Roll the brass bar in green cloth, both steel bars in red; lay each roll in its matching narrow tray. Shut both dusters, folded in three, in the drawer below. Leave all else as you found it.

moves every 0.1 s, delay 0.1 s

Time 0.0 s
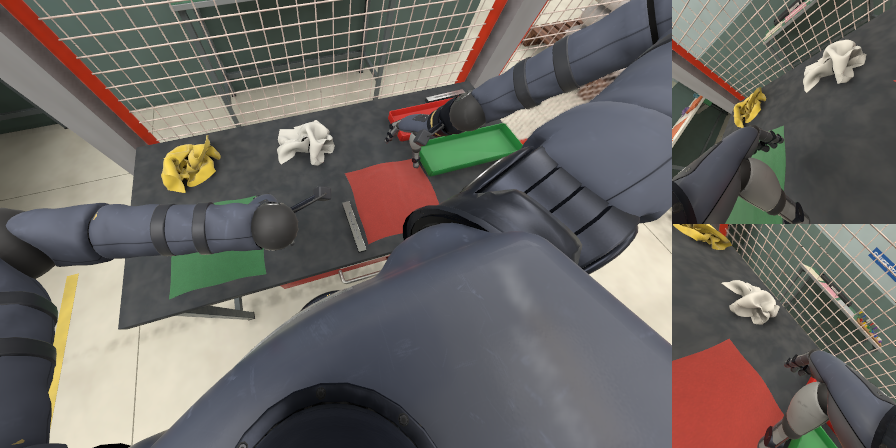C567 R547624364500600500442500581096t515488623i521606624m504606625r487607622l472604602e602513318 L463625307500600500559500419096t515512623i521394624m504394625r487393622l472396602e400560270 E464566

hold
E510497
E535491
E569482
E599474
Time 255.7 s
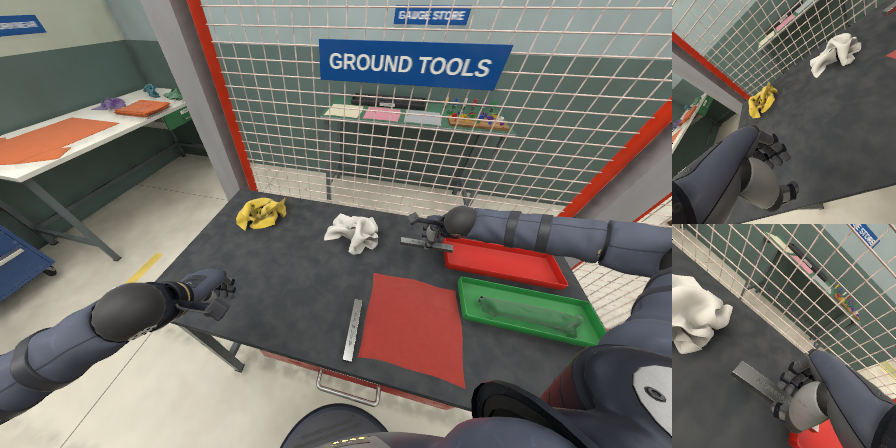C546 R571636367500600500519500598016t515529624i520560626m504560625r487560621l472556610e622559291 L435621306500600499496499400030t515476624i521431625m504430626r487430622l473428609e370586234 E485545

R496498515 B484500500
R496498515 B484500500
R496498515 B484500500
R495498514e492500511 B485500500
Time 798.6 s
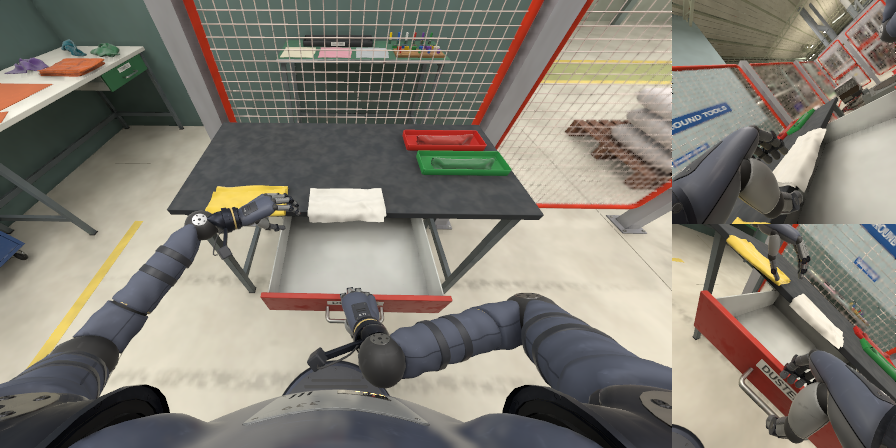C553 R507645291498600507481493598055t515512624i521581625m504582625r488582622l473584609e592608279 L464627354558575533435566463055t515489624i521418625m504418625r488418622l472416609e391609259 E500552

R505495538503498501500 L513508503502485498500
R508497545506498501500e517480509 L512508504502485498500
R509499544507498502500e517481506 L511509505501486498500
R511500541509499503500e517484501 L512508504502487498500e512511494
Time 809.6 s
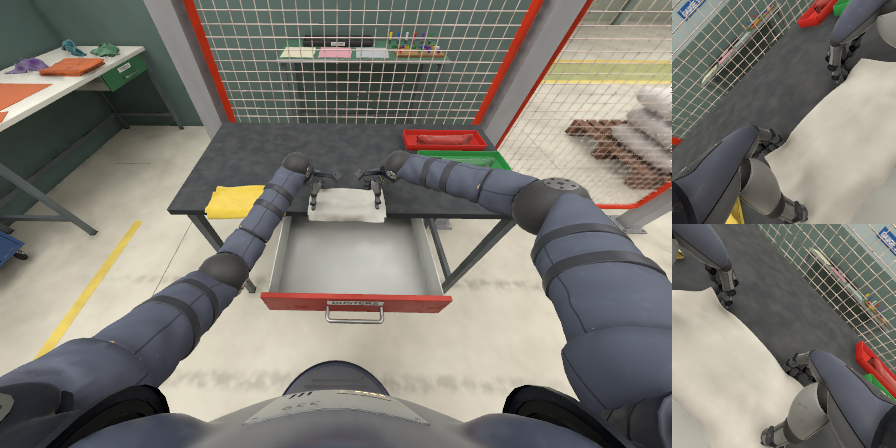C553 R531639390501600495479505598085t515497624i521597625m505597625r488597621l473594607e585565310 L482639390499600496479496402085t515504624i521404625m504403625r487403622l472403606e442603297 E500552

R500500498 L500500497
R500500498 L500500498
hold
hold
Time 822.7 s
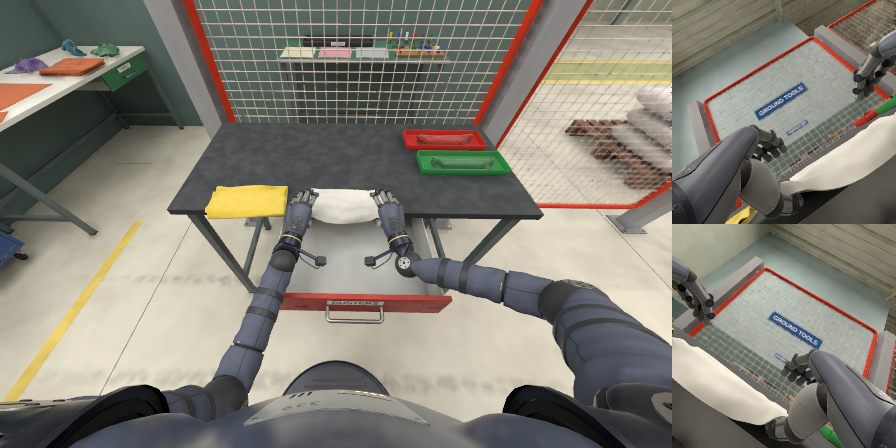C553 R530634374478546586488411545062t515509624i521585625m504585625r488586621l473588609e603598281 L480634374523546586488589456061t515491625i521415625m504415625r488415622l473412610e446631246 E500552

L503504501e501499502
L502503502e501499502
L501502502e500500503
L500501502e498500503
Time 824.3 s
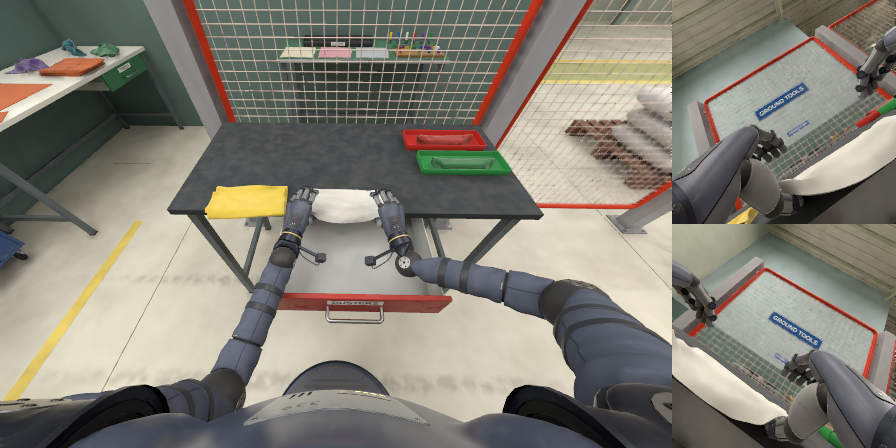C553 R530633374478546586488411545062t515509624i521585625m504585625r488586621l473588609e604598281 L480633376523545586488589457061t515491625i521415625m504415625r488415622l473412610e444630249 E500552

hold
hold
L499501500
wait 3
R500501500t500506500i500495500m500495500r500495500l500496500 L500501499t500494500i500505500m500505500r500505500l500504500
R500502499 L500502498
R500502498i500495500m500495500r500495500l500496500 L500502498i500505500m500505500
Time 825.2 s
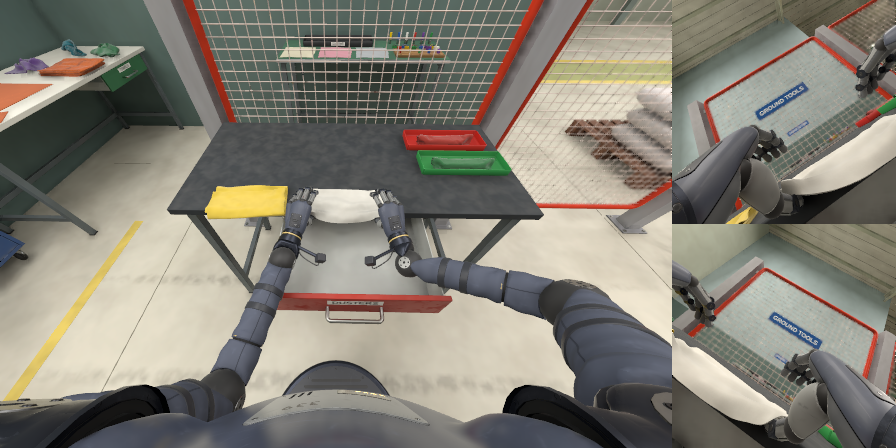C553 R530634374478546586488411545060t515509624i521585625m504585625r488585621l473587609e604598281 L480634376523545586488589457060t515490625i521416625m504415625r488415622l473413610e444630249 E500552

R501502498t500504500i500495500m500495500r500495500l500496500 L500502498t500496500i500505500m500505500r500505500l500503499
R501502498t500504500i500495500m500495500r500495500l500496500 L499502498t500496500i500505500m500505500r500505500l500503500
R500503498t500504500i500495500m500495500r500495500l500496500 L499502498i500505500m500505500r500505500l500504500
R500503498t500504500i500495500m500495500r500495500l499496500e499499502 L500502498t500496500i500505500m500505500r500506500l500505500
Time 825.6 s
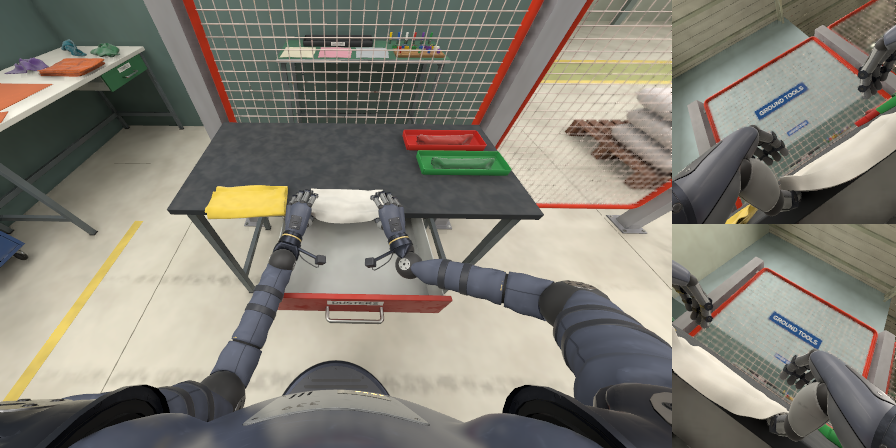C553 R531635373478546586488411545047t515516624i521578625m504578625r488578621l473581609e604598280 L480635376523545586488589456047t515484625i521423625m504422625r488422622l473419609e444631248 E500552

Rt500503500i500495500m500495500r500495500l499496500 L500502498t500496500i500505500m500505500r500506500
R501501499t500503500i500495500m500495500r500495500l500496500 L499502498t500496500i500505500m500505500r500506500l500504500
R501502498t500503500i500495500m500495500r500495500l500496500 L499502498t500496500i500505500m500505500r500506500l500505500
R500503498t500504500i500495500m500495500r500495500l500496500 L500502498t500495500i500505500m500505500r500506500
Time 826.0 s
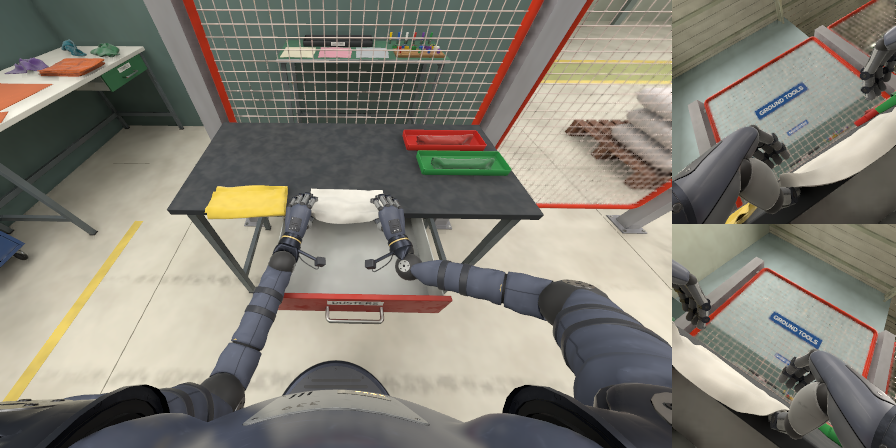C553 R531636372478546586488411545036t515520624i521571625m504571625r488572621l472576609e604598280 L480636375523545586488589456035t515479625i521429625m504429625r488430622l473424609e444631247 E500552

R500503499t500504500i500495500m500495500r500495500l500496500 L500502498t500495500i500505500m500505500r500506500l500504500
R500502499t500504500i500495500m500495500r500495500l500495500 L500502498t500495500i500505500m500505500r500506500l500505500
R500502498t500504500i500495500m500495500r500495500l500495500 L499502498t500495500i500505500m500505500r500506499l500505500
R500502498t500504500i500495500m500495500r500495500l500495500 L499502498t500495500i500505500m500505500r500506499l500505500
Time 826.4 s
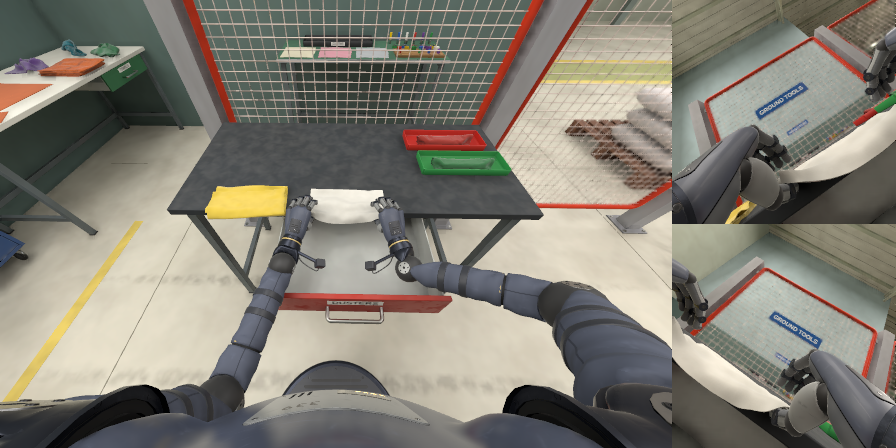C553 R531637372478546586488411545026t515524624i521565625m504565625r488565621l472571609e603599280 L480637374523545586488589457024t515474625i521435625m504435625r488437622l473430609e444631246 E500552

R501502498t500504500i500495500m500495500r500495500l500495500 L500502498t500495500i500505500m500505500r500506500l500505500
R501503498t500504500i500495500m500495500r500495500l500495500 L500502498t500495500i500505500m500505500l500505500
R500503498t500504500i500495500m500495500r500495500l500494500 L500502498t500495500i500505500m500505500r500505500l500505500
R500502498t500505500i500495500m500495500r500495500l500494500 L499502498t500494500i500505500m500505500r500506500l500505500
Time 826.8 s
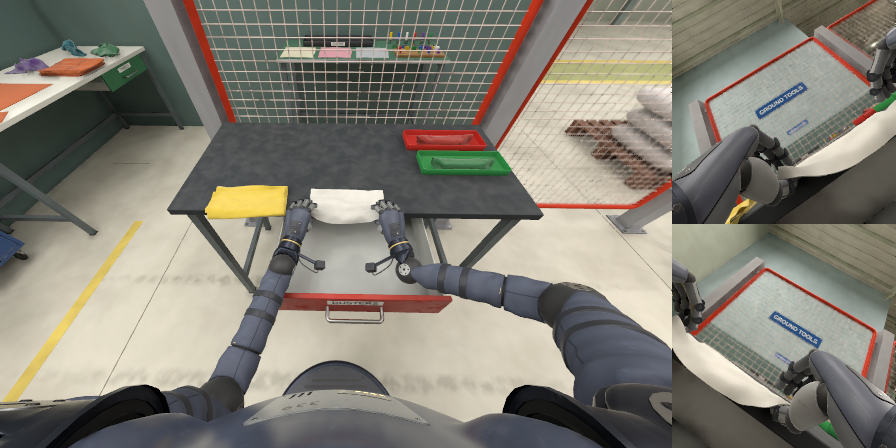C553 R531638371478546586488411545015t515529624i521559625m504559625r488559622l472564609e603599280 L479638373523545586488589457012t515468625i521441626m504441625r488444622l473436609e444631245 E500552

R500502498t500505500i500495500m500495500r500495500l500494500 L499502498t500494500i500506500m500505500r500506500l500505500
R500503498t500505500i500495500m500495500r500495500l500494500 L500502498t500494500i500506500m500505500r500505500l500505500
Rt500505500i500494500m500495500r500495500l500494500 L500502499t500494500i500506500m500506500r500505500l500505500
R501501499t500505500i500494499m500495500r500495500l500494500 Lt500492499i500508498m500506499l500505500
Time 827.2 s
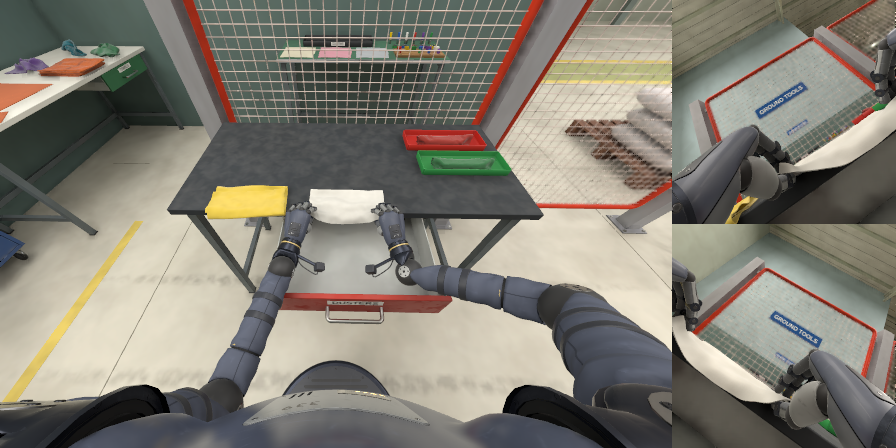C553 R531639370478546586488411545004t515534624i521553626m504553625r488553622l472557610e603600279 L479639372523545586488589457003t515464625i521446627m504447626r487451622l472443609e444631245 E500552

Rt500505500i500494499m500495500r500495500l500494500 Lt500492499i500506498m500504499l500506500
R500500500t500506500m500495500r500496500l500495500 Lt501480493i499511496m501505497l500506500
Rt500505499i500497499m500498499 L500500499t503466486i497517493m501509495
Rt501518494i499491496m501494496 Lt505457478i497522489m501512493
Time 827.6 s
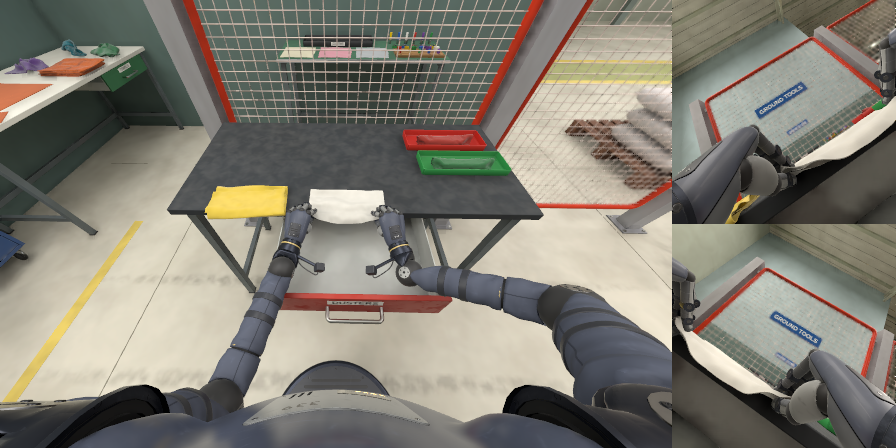C553 R531639370478546586488411545000t515534626i521550625m504550627r488548622l472550610e603600279 L479639372523545586488589457002t515465626i522449626m504448627r487453622l472449610e444631245 E500552

Rt503532487i498484493m501490495 L500500500
Rt505540480i497479490m502487493 Li493520490
Li496524489m504512494
hold
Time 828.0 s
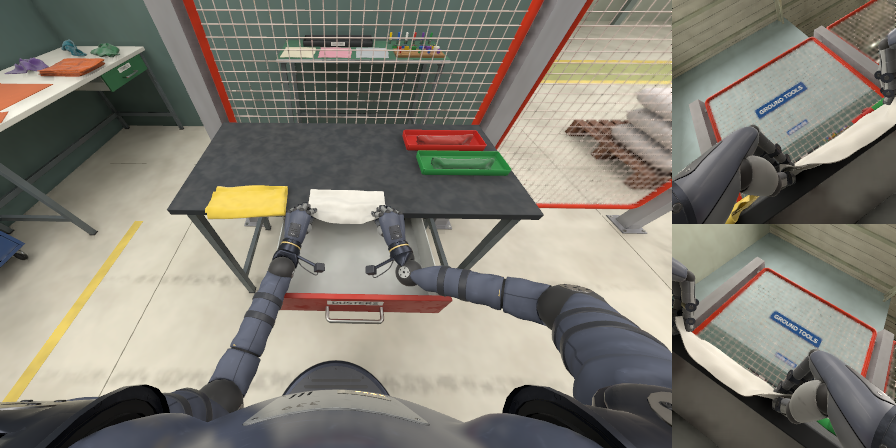C553 R531639370478546586488411545000t514535626i521549625m502549626r488547622l472549610e603600279 L479639372523545586488589457000t515463626i521447626m501448626r487453622l472451609e444631245 E500552

hold
hold
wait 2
R500499500
R500497500 L500497499499500500500
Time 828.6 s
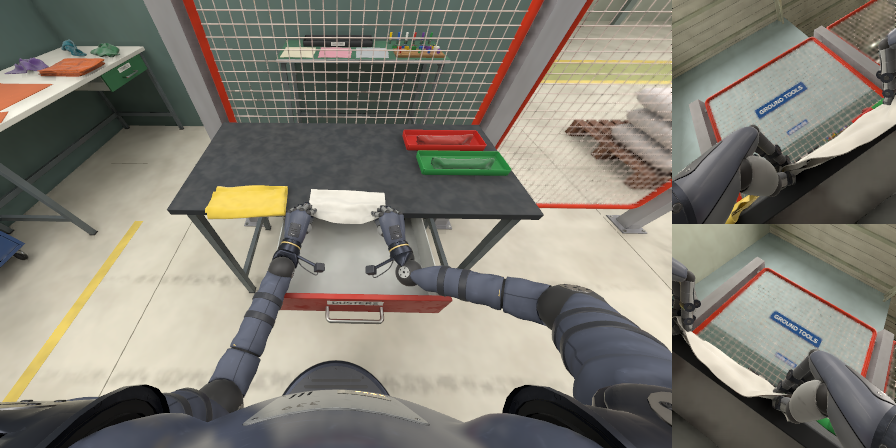C553 R531639370478546586488411545000t515537625i521549625m502547625r488547622l472549610e603600279 L479639372523545586488589457001t515463626i521448626m504448626r487453622l472451609e444631245 E500552

R500494500499500500500 L500494499498500500500
R500491500498500500500m503491495 L499491498498500500500
R500489499498500499500 L499489498498500501500
R501488499498500499500 L500488498498500501500
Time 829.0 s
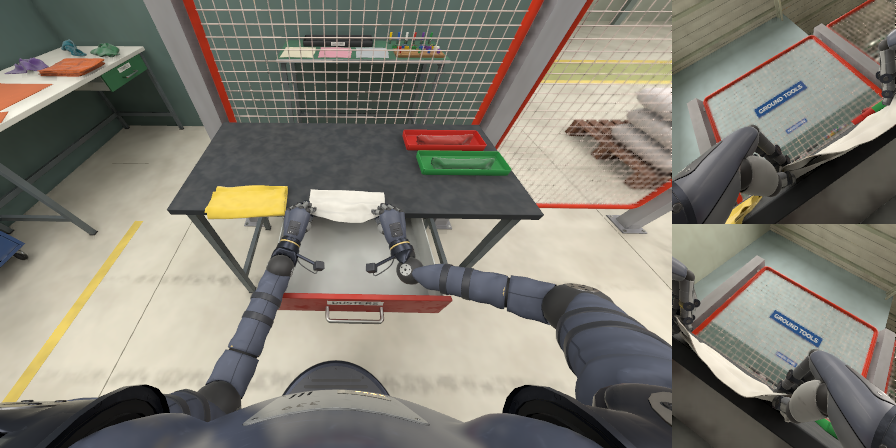C553 R531636370478548585487412547000t515537625i521549625m502547625r488547622l472549610e605598279 L479636371523548585487588454001t515463626i521448626m504448626r487453622l472451609e442631244 E500552

R501487499497500500500 L500487498498500500500
R500486498497500500500 L500486497497500501500
R500485498497500499500 L500485497497500501500
R499483498497500499500e508489502 L500484497497500501500
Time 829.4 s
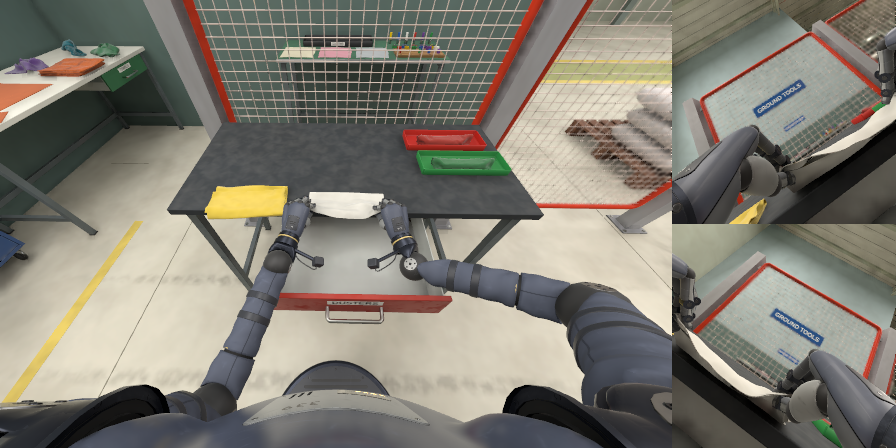C553 R532630369478552582487415551000t515537625i521549625m502546625r488547622l472549610e609595278 L479630370523552583486586450001t515464626i521448626m504448626r487453622l472451609e440631243 E500552

R500483498497500499500e508488502 L499483496497500501500
R500482497497500499500e508489501 L499482496497500501500
R500482497497499499500 L500482496497500501500
R500484497 L501484497498500500500
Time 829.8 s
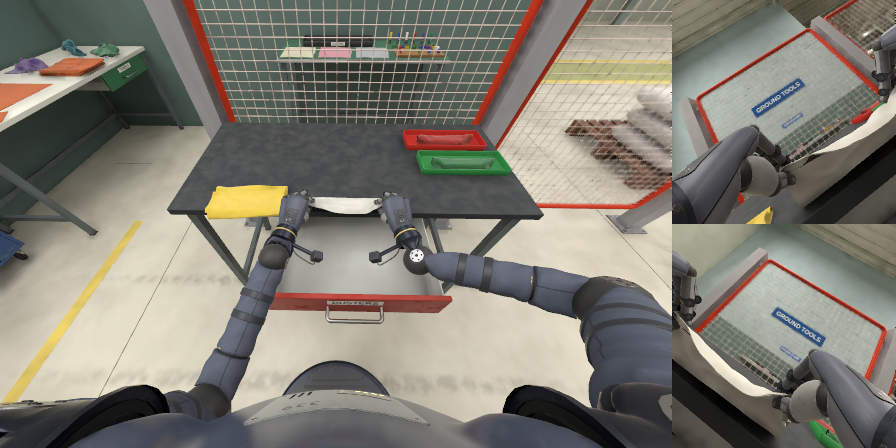C553 R532622368479557580485418555000t515537625i521549625m502546625r488547622l472549610e612589279 L479622368522556580485583446001t515464626i521448626m504448626r487453622l472451609e438631244 E500552

R500488498498500500500 L500488497498500500500
R500494499 L500494499
L500498500
hold
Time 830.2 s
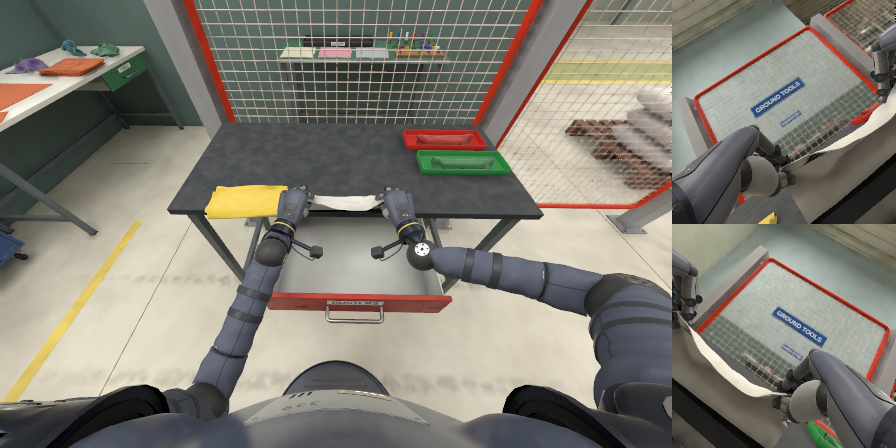C553 R532619367479558579485419556000t515537625i521549625m502546625r488547622l472549610e614588279 L479619368522557579485582445001t515464626i521448626m504448626r487453622l472451609e437631244 E500552

hold
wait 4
R500495499 L500495499
R500489498499500499500 L500489497499500500500
R500486497 L499486496498500501500
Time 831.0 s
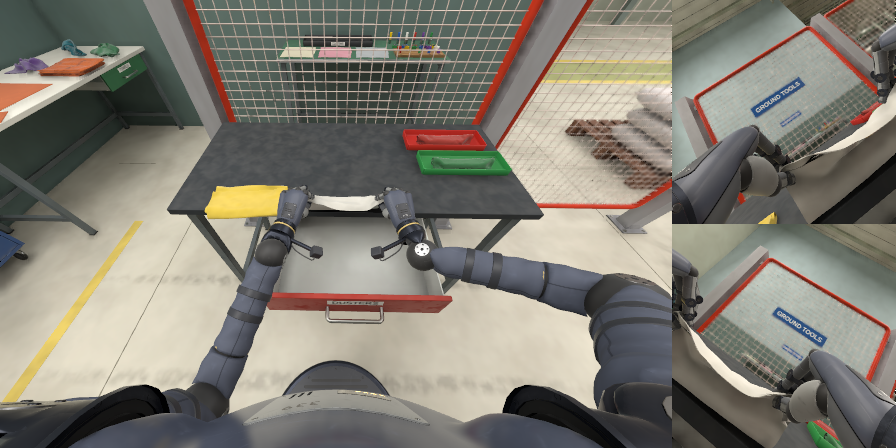C553 R531617367479558579485419556000t515537625i521549625m502546625r488547622l472549610e614587279 L479617367522557579485582444001t515464626i521448626m504448626r487453622l472451609e437631244 E500552

R500486496498500500500 L499486495498500501500
R500486495498500500500 L500486494
R500487494498500499500 L501487493498500500500
R500489493 L500489493
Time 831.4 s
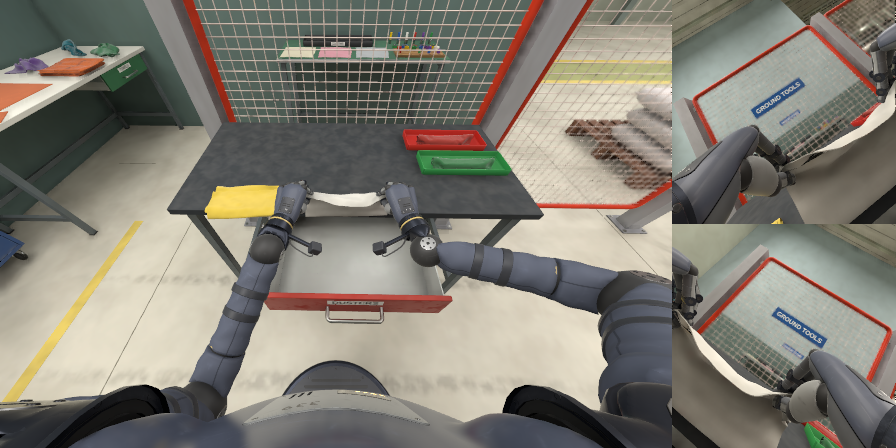C553 R531612365479560577484420558000t515537625i521549625m502546625r488547622l472549610e616584278 L479612365521559578484580443001t515464626i521448626m504448626r487453622l472451609e436631245 E500552

R500491493499500500500 L500491493499500501500
R500496495499500500500 L500497495
R500503497e500498501 L500504497499500500500
R500512498e498502501 L500511498
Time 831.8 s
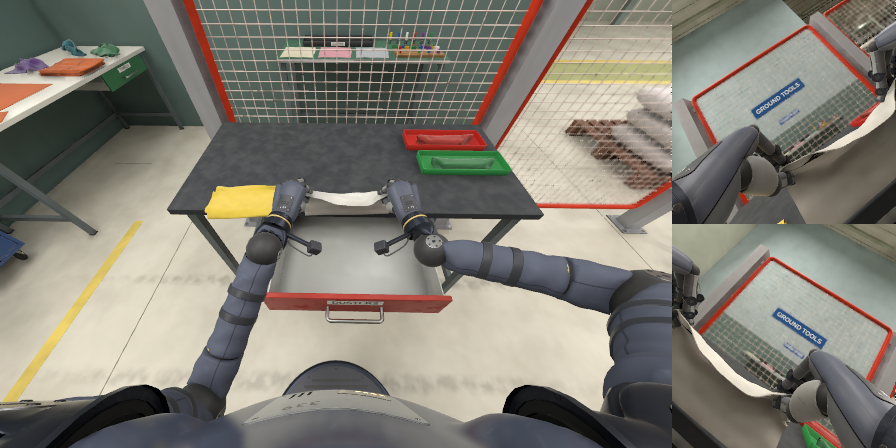C553 R532609362480562576484421560000t515537625i521549625m502546625r488547622l472549610e617582278 L479609363521561576484579441001t515464626i521448626m504448626r487453622l472451609e435631244 E500552

R500517500 L500517499
R500520501 L500520501
R500521502 L500521503
R500522504 L500521504
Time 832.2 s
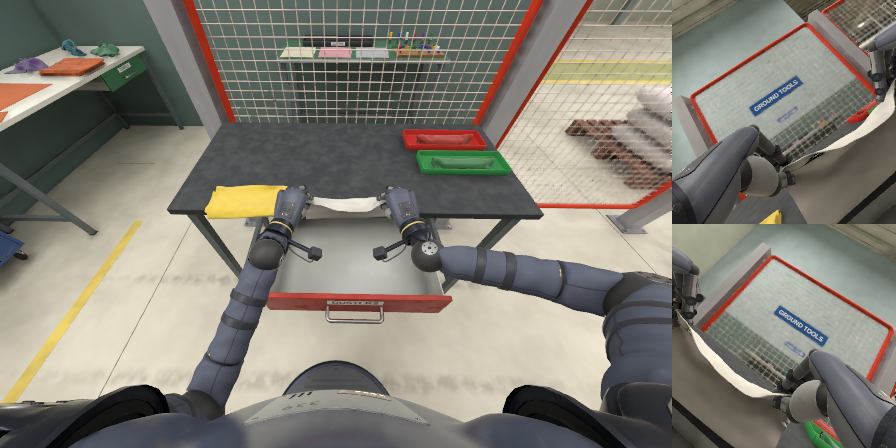C553 R532617362480562576484421560000t516537625i521549625m502546625r488547622l472549610e616586277 L479617362521562576484579440001t515464626i521448626m504448626r487453622l472451609e436631241 E500552

R500522505 L500522505
R500521505 L500522505
R500521505e493507503 L500521505
R499519505e493505504 L499519505
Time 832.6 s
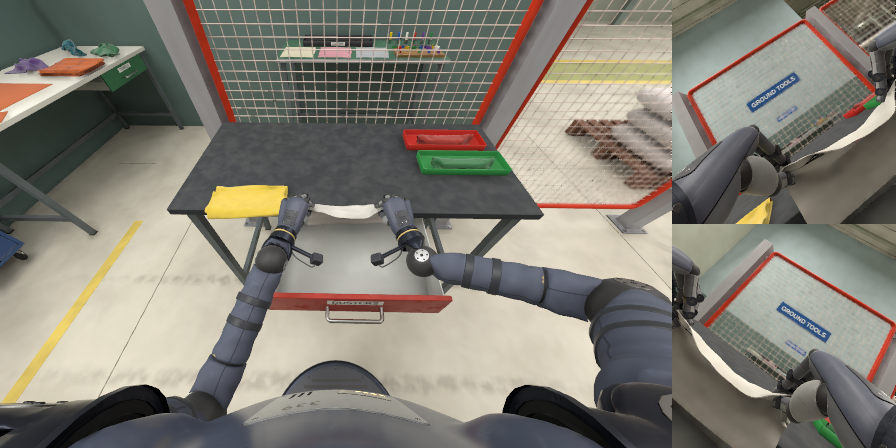C553 R532626365480562576484421560000t516537625i521549625m502546625r488547622l472549610e612590278 L479626365521562576484579441001t515464626i521448626m504448626r487453622l472451609e437631241 E500552

R500518504 L499518505
R500518503 L500518504
R500517504 L500516503
R500513503 L500512503
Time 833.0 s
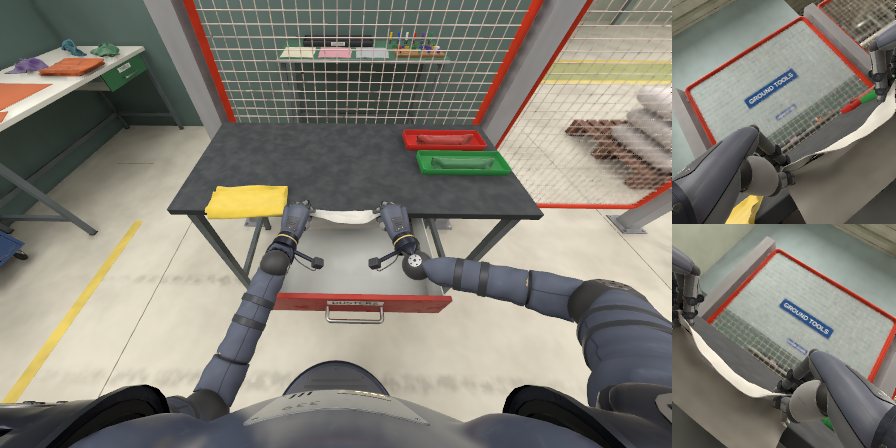C553 R532634366480562576484421560000t516537625i521549625m502546625r488547622l472549610e610593278 L479634366521562576484579440001t515464626i521448626m504448626r487453622l472451609e438631241 E500552

R500509502 L500509502
L500505501
hold
hold
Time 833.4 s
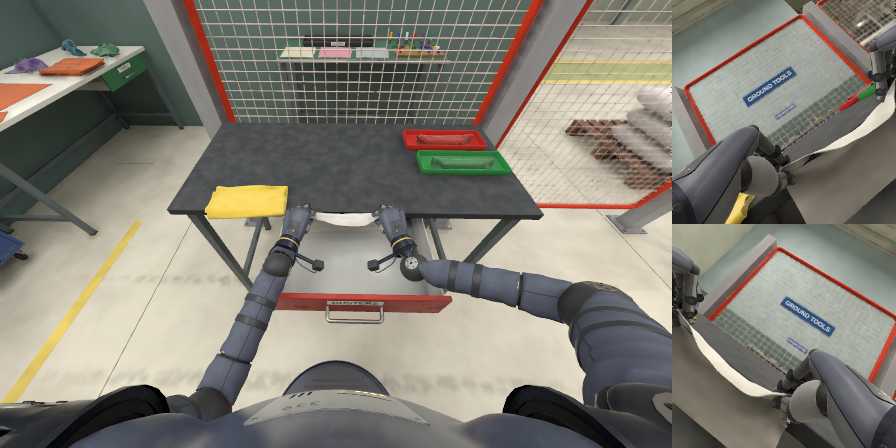C553 R532638367480562576484421560000t516537625i521549625m502546625r488547622l472549610e608595278 L479638367521562576484579441001t515464626i521448626m504448626r487453622l472451609e439631241 E500552

R500500500
hold
hold
R500504502 L500505501
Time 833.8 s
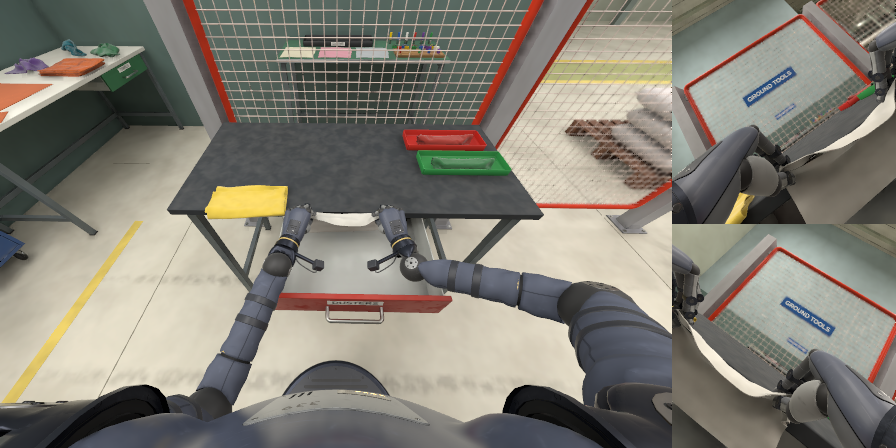C553 R532638367480562576484421560000t516537625i521549625m502546625r488547622l472549610e608595278 L479638368521562576484579440001t515464626i521448626m504448626r487453622l472451609e439631241 E500552

R500509503 L500509503
R500513504 L500512504
R500514505 L500514504
R500514503 L500515502
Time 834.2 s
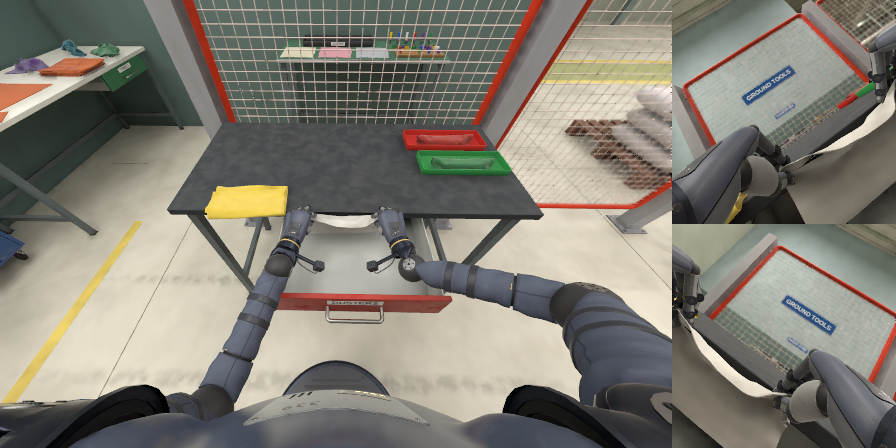C553 R532643369480562576484421560000t516537625i521549625m502546625r488547622l472549610e606597279 L479643369521562576484579441001t515464626i521448626m504448626r487453622l472451609e440631243 E500552

R499513501499500500500e495502503 L500513501499500500500
R500512500498500499500 L500511500498500501500
R500510500497500499500 L500510500497500501500
R500509498495500499500 L500509498496500501500
